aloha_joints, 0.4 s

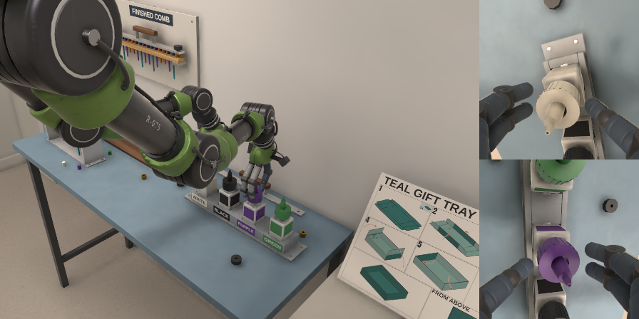R joints -17 37 50 -5 -62 -170, 669 -48 141, -24 -4 -97, -96 -13 25, 53, tips 0 -35 145, 12 35 146, -12 35 147. L joints -6 29 62 8 -62 164, 669 154 135, -17 6 -98, 92 -34 -18, 54, tips 0 36 145, 12 -35 147, -12 -35 147. Torso joints 816. Base. Camera -93 -639 804, 65 56 -50, 66 -75 3
[-0.102, 0.513, 1.078, 0.142, -1.086, 2.857, 0.42, 0.000, 0.036, 0.145, 0.012, -0.035, 0.147, -0.012, -0.035, 0.147, -0.291, 0.648, 0.873, -0.081, -1.074, -2.966, 0.42, 0.000, -0.035, 0.145, 0.012, 0.035, 0.146, -0.012, 0.035, 0.147, 0.816, 0.000, 0.000, 0.000]

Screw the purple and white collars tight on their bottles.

[-0.108, 0.511, 1.083, 0.081, -1.073, 2.976, 0.43, 0.000, 0.035, 0.145, 0.012, -0.036, 0.147, -0.012, -0.035, 0.147, -0.292, 0.652, 0.848, -0.075, -1.046, -2.974, 0.42, 0.000, -0.035, 0.145, 0.012, 0.035, 0.146, -0.012, 0.036, 0.147, 0.816, 0.000, 0.000, 0.000]
